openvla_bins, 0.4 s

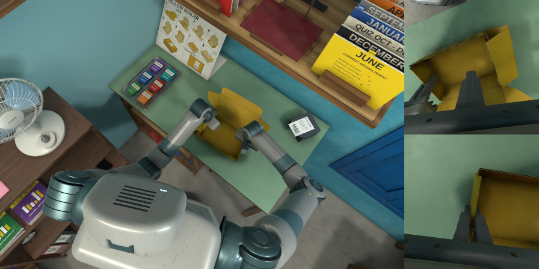R 222 73 1392, 1 35 94, -82 -53 20, 9. L 58 -41 1319, 25 24 94, -64 -68 35, 0. Base. Camera 1369, 0 -35 -94

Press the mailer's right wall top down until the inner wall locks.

128 128 128 128 128 128 14 146 154 114 148 176 150 0 128 128 128
